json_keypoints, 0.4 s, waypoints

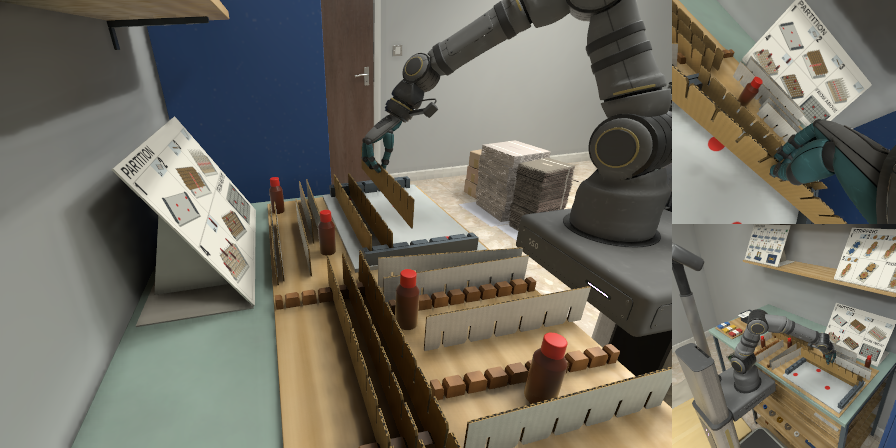R 420 -274 140, -6 1 -100, 100 -4 -6, 0, tips 12 34 105, 18 44 105, 3 45 104. Base. Camera 662 514 402, -15 -89 -44, -98 19 -5
{"arm": {"points": [427.3, -275.9, 259.7, 409.6, -273.8, 140.6, 429.6, -274.6, 139.3], "thumb": [11.8, 33.6, 104.8], "index": [17.7, 44.5, 104.6], "middle": [3.4, 45.5, 103.7]}, "base": [0.0, 0.0, 0.000]}

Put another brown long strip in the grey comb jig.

{"arm": {"points": [427.3, -274.8, 231.9, 409.1, -273.4, 112.9, 429.0, -274.4, 111.5], "thumb": [12.6, 44.0, 101.4], "index": [17.1, 38.0, 101.9], "middle": [3.6, 42.6, 102.5]}, "base": [0.1, 0.1, 0.000]}
